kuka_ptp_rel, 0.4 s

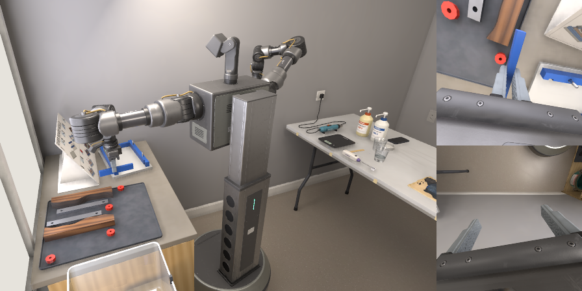R joints -11 122 9 121 -70 25 132, 364 -504 300, 0 0 -100, 0 100 0, 110. L joints 72 90 -81 130 -83 -6 31, 289 509 122, 0 0 -100, 99 -13 0, 11. Torso joints 757. Base. Camera -939 873 869, 69 -57 -45, -62 -78 4

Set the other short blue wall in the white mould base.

R: PTP_REL {A1 0.16, A2 -0.11, A3 -0.07, A4 0.22, A5 -0.03, A6 -0.12, A7 0.12}
L: PTP_REL {A1 14.77, A2 -3.87, A3 -14.64, A4 0.31, A5 -0.25, A6 -0.07, A7 4.74}
L: GRIP(0.0)
